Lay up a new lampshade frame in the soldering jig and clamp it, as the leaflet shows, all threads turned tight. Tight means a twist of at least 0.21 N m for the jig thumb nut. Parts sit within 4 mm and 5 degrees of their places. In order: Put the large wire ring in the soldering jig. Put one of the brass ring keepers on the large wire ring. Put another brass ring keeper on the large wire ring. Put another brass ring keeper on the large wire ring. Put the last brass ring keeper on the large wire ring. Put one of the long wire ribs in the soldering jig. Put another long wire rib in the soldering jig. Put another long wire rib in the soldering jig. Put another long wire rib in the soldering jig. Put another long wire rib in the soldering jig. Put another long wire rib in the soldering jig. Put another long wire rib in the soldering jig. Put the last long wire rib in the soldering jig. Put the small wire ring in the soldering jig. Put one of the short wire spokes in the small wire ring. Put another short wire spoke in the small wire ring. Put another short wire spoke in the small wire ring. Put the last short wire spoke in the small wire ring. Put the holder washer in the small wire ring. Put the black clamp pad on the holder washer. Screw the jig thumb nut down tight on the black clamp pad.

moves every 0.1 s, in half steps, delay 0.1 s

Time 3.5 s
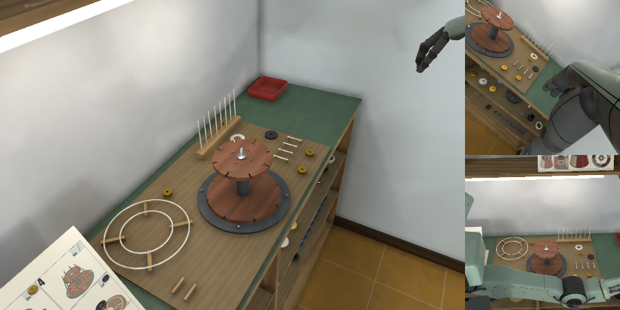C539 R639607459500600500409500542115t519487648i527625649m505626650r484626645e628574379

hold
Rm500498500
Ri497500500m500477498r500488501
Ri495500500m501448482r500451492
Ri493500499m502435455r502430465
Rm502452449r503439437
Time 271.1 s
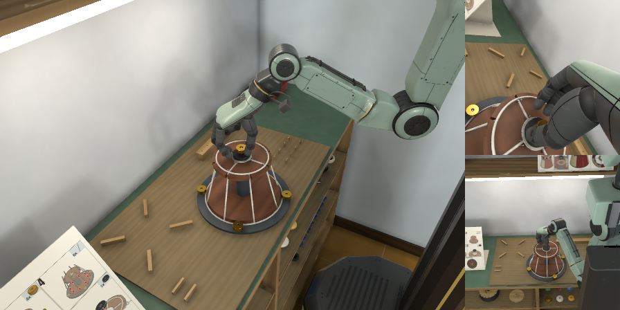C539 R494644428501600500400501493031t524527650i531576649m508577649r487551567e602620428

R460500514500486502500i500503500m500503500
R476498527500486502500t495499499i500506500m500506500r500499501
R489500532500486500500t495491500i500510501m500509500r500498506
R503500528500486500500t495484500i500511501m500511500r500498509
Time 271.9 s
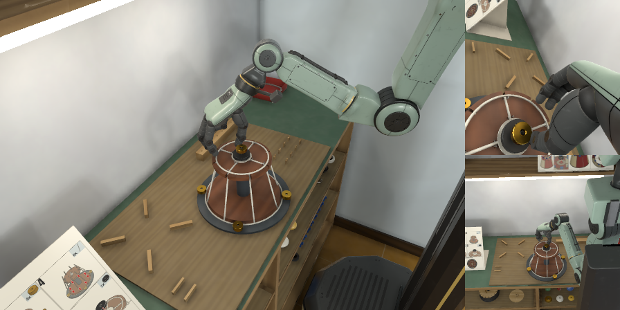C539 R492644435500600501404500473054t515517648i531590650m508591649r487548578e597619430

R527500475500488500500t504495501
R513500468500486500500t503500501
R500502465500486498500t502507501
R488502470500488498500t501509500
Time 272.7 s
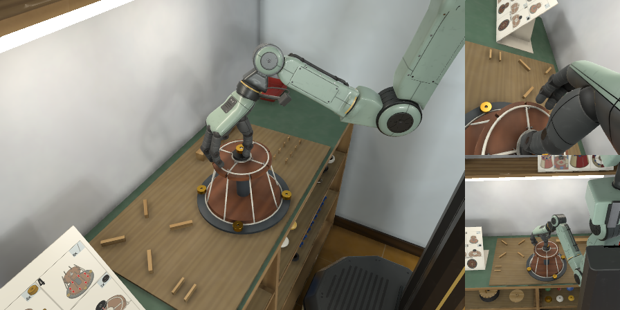C539 R491644425500600501411501455051t527520649i531590650m508591649r487549579e594619430

R478500528500486500500t490510498
R494500534498486500500t490503499
R510500533498488500500t494497500
R524500521500488500500t499494501
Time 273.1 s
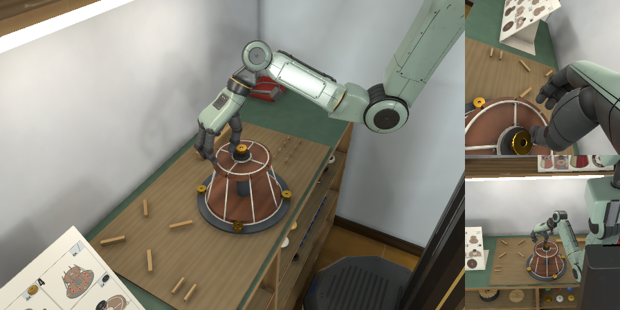C539 R489644431500600500416500446041t516530648i531590650m508591649r487549579e590618432

R531500507500486500500t502492501
R532502494500486500500t504491501
R531502484500486500500t506491501
R528500472500488498500t509494501
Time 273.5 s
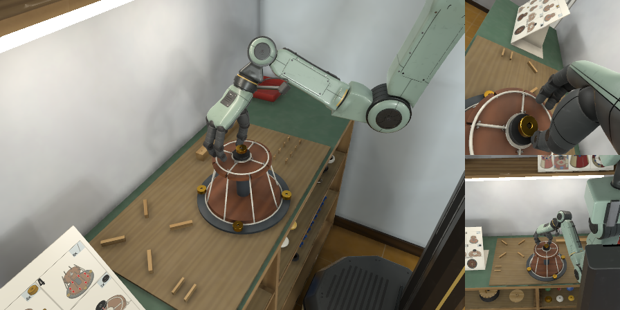C539 R495644431499600500422500438051t512520648i531590650m508591649r487549579e593619432

R520500464500488498500t511499501
R501500461500488500500t510503500
R485500465500488500500t506507500
R474500478500486500500t502508500
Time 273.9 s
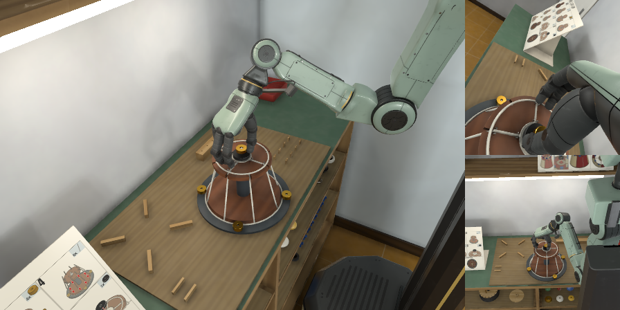C539 R497644424500600501428500430056t526515649i531590650m508591649r487549579e593619431

R471500493500488500500t498508500
R471500507500490500500t495507500
R472500519t493505499
R479500532500496500500t491500500
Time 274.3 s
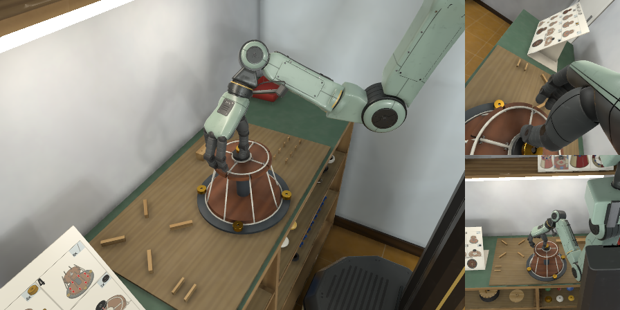C539 R492644423500600501433501426042t531529648i531590650m508591649r487549579e586617433

R494502541t489495500
R510504541t486489501
R526504531t488484502
R538504513t493482502
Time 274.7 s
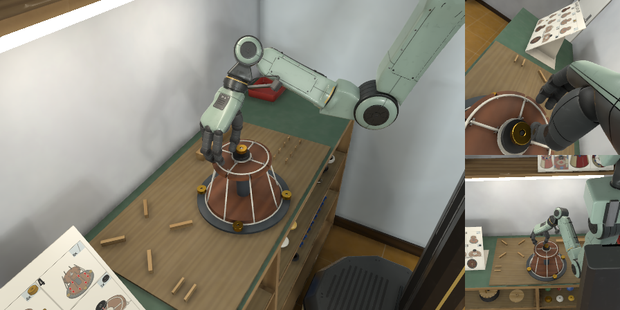C539 R492644430501600501434501425043t515528647i531590650m508591649r487549579e586617435

R540502496t498487501
R530500478t501493500
R515500468500500500500t505500500
R500502465t506505500
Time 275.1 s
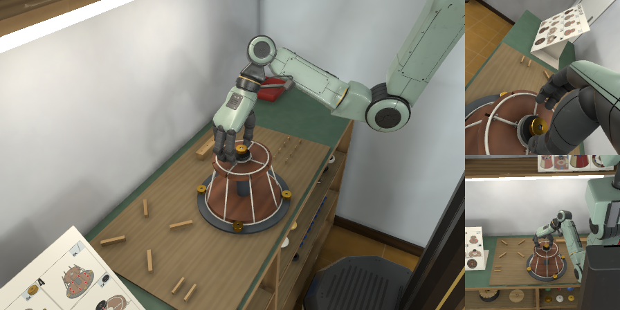C539 R499645427500600501434501425059t513512648i531590650m508591649r487549579e592618432

R485500467t507509500
R471500474t504513500
R459498485t501515500
R456500505t496515499
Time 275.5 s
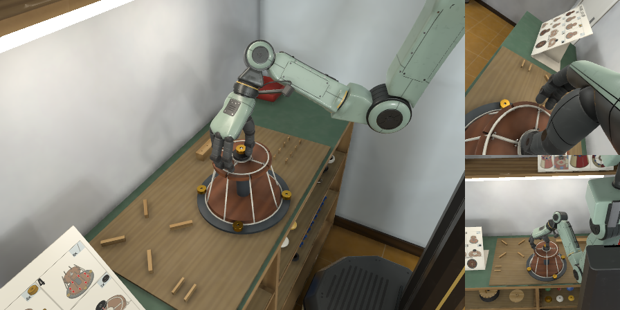C539 R495645421501600501434501425052t527519649i531590650m508591649r487549579e589618432

R460502522t493510499
R477502539t491504499
R497500546t494499500
R518498539t496495501
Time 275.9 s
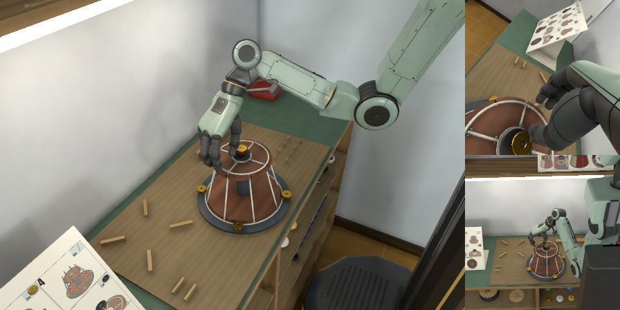C539 R489645428500600500434501425040t518531647i531590650m508591649r487549579e584616434

R531500523t499492501
R535502508t500492501
R537502493t503492501
R531502476t505494501
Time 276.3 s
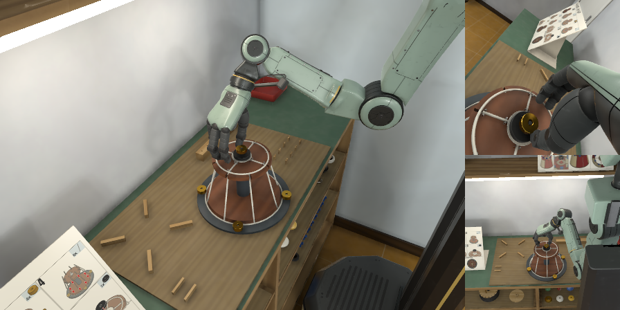C539 R496645431500600501434500425050t513521648i531590650m508591649r487549579e590618434

R520502464t507498500
R502500458t506502500
R486500460t505505500
R469500473t502507500
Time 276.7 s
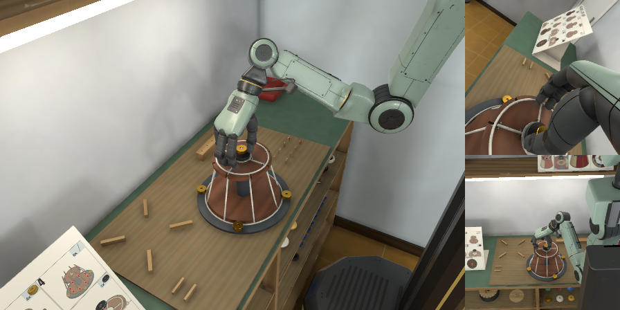C539 R498645423500600501434501425057t522514649i531590650m508591649r487549579e592618432

R458502488t500509499
R458502506t497511499
R463502524t493511499
R474502537t491504500
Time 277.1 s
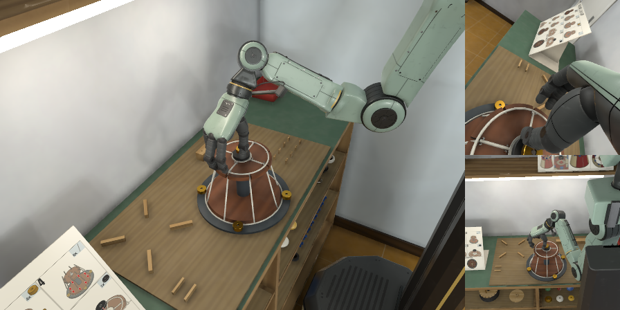C539 R491645423501600501434501425043t528528648i531590650m508591649r487549579e586617433

R493504545t489498500
R514502542t490493501
R532500531t493491501
R543502514t496490501
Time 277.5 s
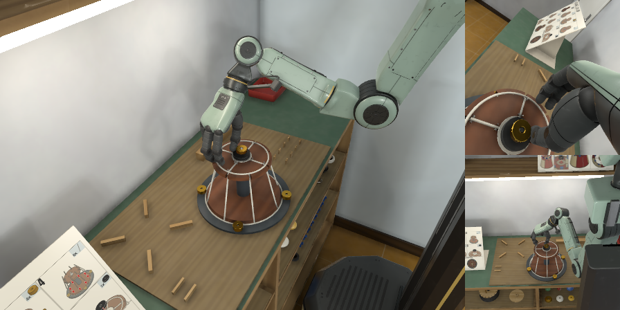C539 R493645431500600500434501425044t515527648i531590650m508591649r487549579e586617435

R544502502t500492501
R534500504498500500500t502495501
R521498511496500501500t504499500
R509500510t504501500
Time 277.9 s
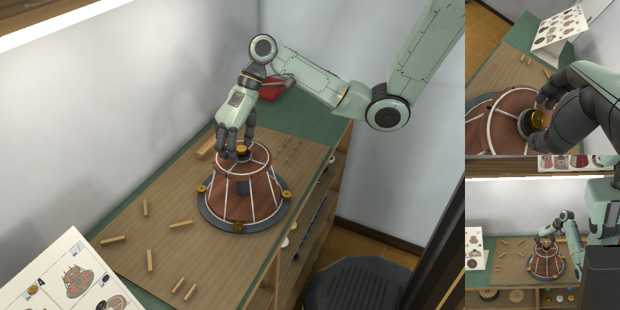C539 R500645432499600499434499425052t516519649i531590650m508591649r487549579e593618434

Rt503502500
R500500500
Rt501501500
R499500496
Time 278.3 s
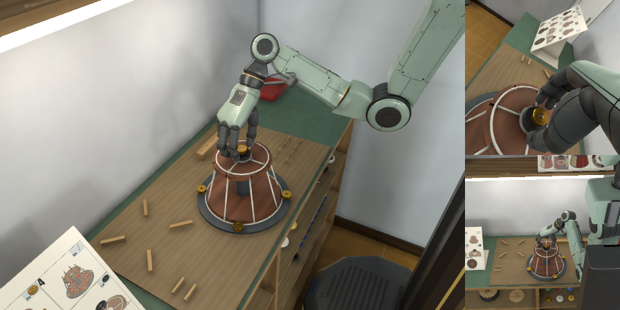C539 R500645433499600499434499425050t519521649i531590650m508591649r487549579e593618434

R495498472502498500500
R490496451
R486496450502498500500
R480498462
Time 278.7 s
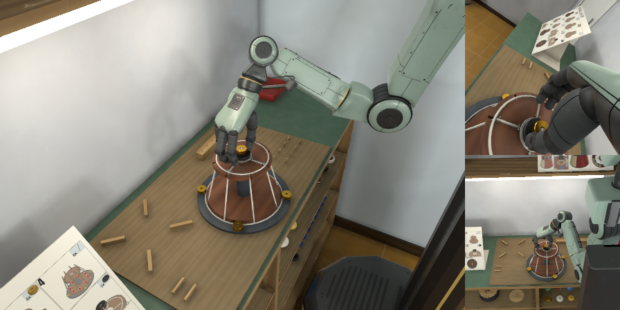C539 R499644425500600500435500424057t520514649i531590650m508591649r487549579e592618432

R471500476t499509499
R462500489t497511499
R461500508t494510499
R465500523t490508499
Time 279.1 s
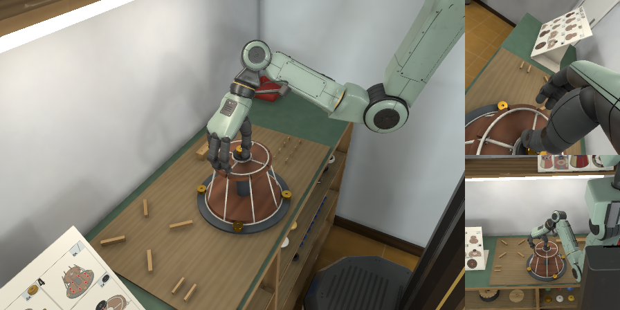C539 R493644422500600500435500424046t526525648i531590650m508591649r487549579e587617432

R478500536t489501500
R496502542t492497500
R515500535t496495500
R529500524t500495500
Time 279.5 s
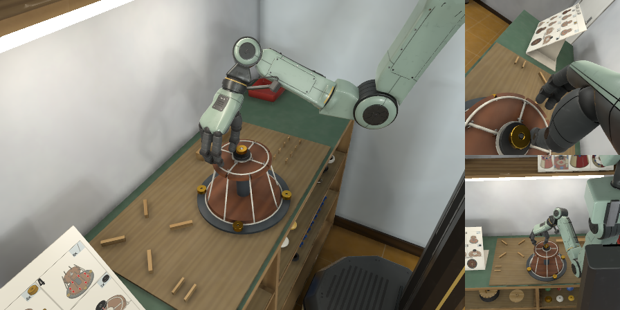C539 R491644429500600500435500424045t515526648i531590650m508591649r487549579e585616435

R535500508t503496501
R535500493t506496501
R531500476t508497501
R522500464t509500501
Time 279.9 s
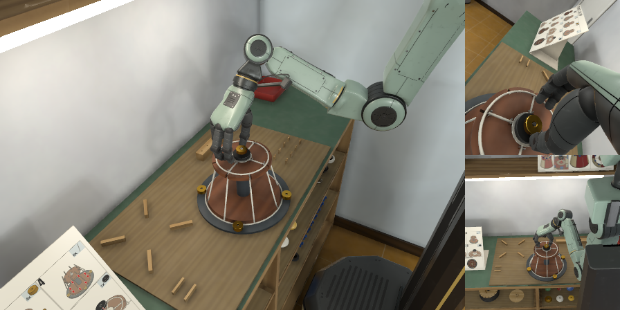C539 R498644429500600500435500424054t515517649i531590650m508591649r487549579e591618433

R504502458t508504500
R484502461t505507500
R469500475t501507499
R461500491t499505500
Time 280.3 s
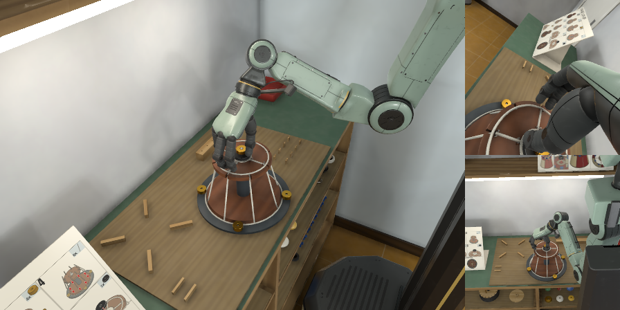C539 R496644421500600500435500424051t525521649i531590650m508591649r487549579e590618432

R461500510t497504500
R469500524t494501500
R482500537t493498500
R498502542t493495500
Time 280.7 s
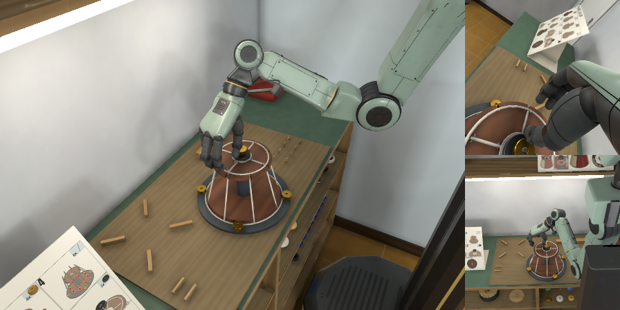C539 R490644425500600500435500424042t522529648i531590650m508591649r487549579e584616434

R515502537t495493500
R532502529t497491500
R543500516t499493500
R546500503t502494501
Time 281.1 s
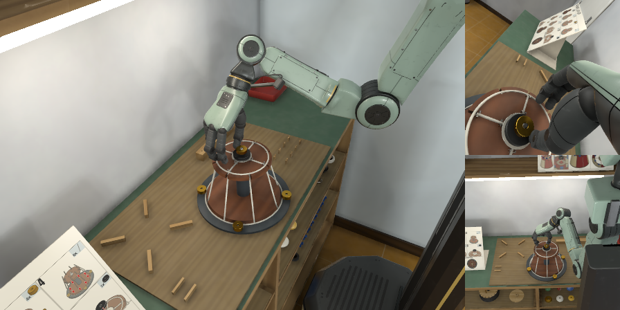C539 R495644431500600500435500424050t516521648i531590650m508591649r487549579e588617435

R536502503500502500500t503497501
R521502511498502500500t503501501
R509500510t502503500
R501500506
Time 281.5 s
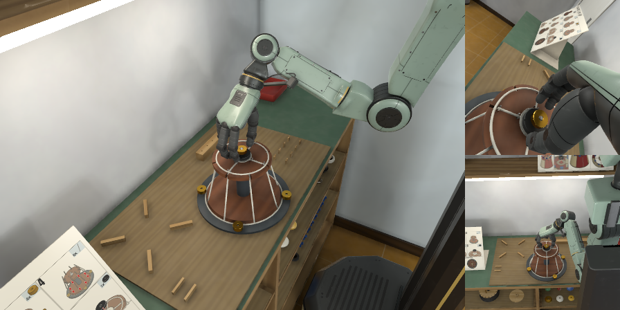C539 R501645433499600499434499425051t519520649i531590650m508591649r487549579e593618434

hold
R500500500500500500500
R499500494
R495500472
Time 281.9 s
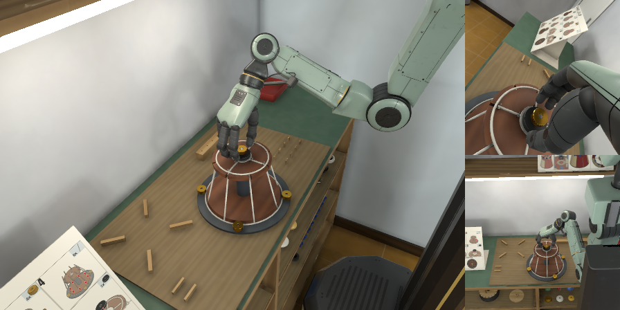C539 R500645432499600499434499425050t519521649i531590650m508591649r487549579e593618434

R492500451501500498500
R487500450
R482498459
R470500472500500502500t500509500
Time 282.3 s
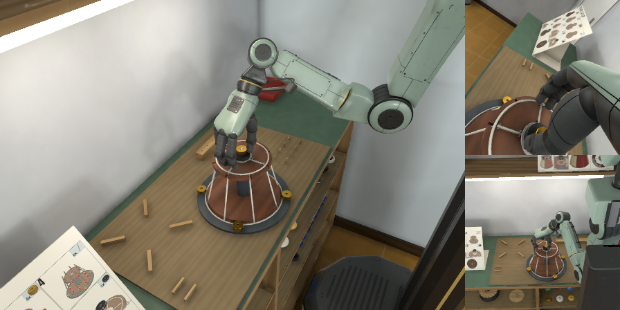C539 R498645423501600500434500425058t521514649i531590650m508591649r487549579e592618432

R459500485t498511499
R458500506t496509499
R461500526t492510499
R473500540t489507499
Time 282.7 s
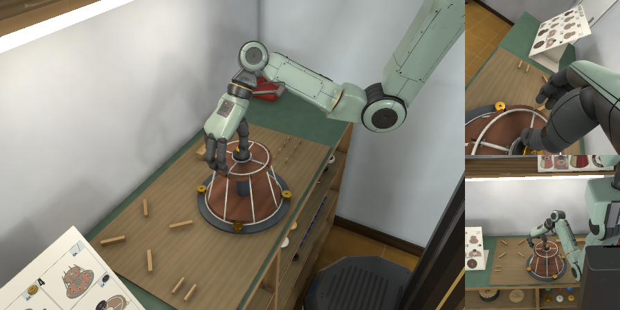C539 R491644423500600500434500425044t522527648i531590650m508591649r487549579e586617433

R495502545t493500500
R516500539t496498500
R533500527t497496500
R542500510t499495500
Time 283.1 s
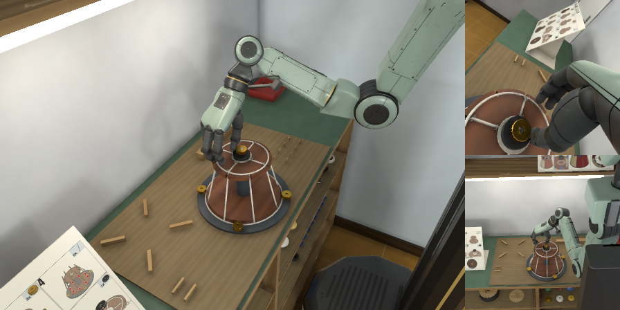C539 R493644431500600500434500425044t514527648i531590650m508591649r487549579e587617435

R542502502t502495501
R534502506498500500500t505496501
R523500511t505498501
R511500510
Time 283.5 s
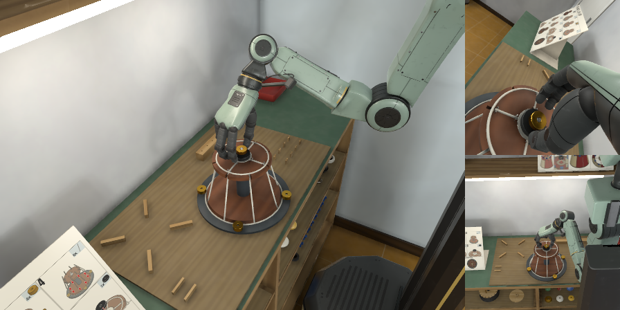C539 R500645432499600499434498425050t517521649i531590650m508591649r487549579e593618434

Rt502500500
hold
R498500500
Rt500502500i500498500m500499500
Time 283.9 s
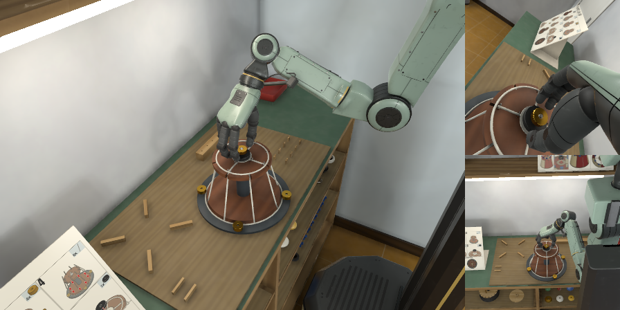C539 R500645433499600499434499425050t519521649i531590650m508591649r487549579e593618434

Rt500505500i500494500m500496500
Rt500505500
Rt500505500i500494500m500496500
Rt500504500i500494500m500496500
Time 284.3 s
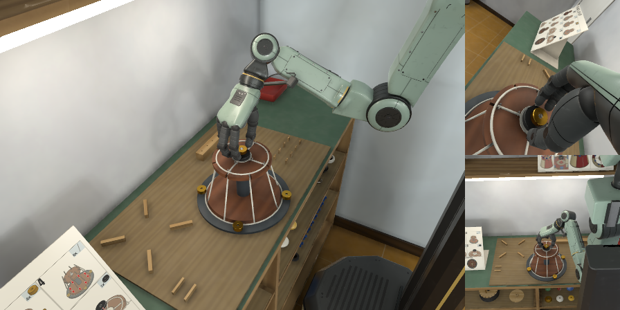C539 R500645433499600499434499425040t519526649i531584650m508587649r487549579e593618434

Rt500504500i500494500m500496500
Rt500504500i500494500m500496501
Rt500505500i500494500m500496501
Rt500505500i500494500m500495500
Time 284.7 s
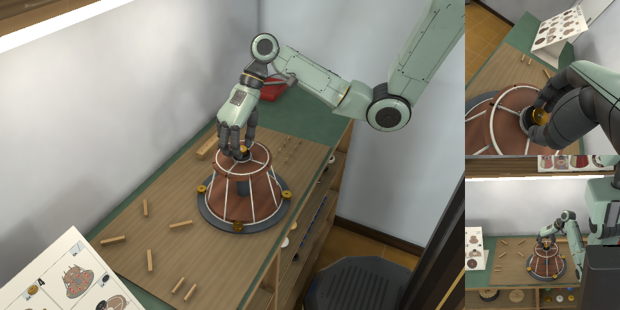C539 R500645433499600499434499425030t519531649i531578651m508582650r487549579e593618434

R500500500t500505500i500499500m500499500
Rt500501500i499497499m500498499
Rt501512497i498492498m500493498r500500499
Rt502523492i498486495m500487495r500500496
Rt503532488i497481493m500483493
